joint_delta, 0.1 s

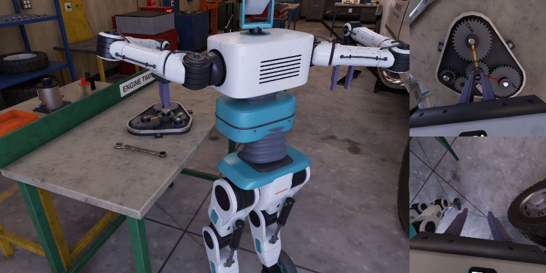R joints 92 140 -80 124 -85 100 3, 103 -554 139, 0 0 -100, -32 -95 0, 60. L joints 104 41 -109 103 -82 78 156, 459 185 87, 1 0 -100, 99 11 1, 18. Torso joints 384. Base. Camera -743 661 605, 76 -44 -47, -50 -87 -1

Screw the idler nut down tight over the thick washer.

R500499499500499500500500 L490498496498491489502483 B500500500
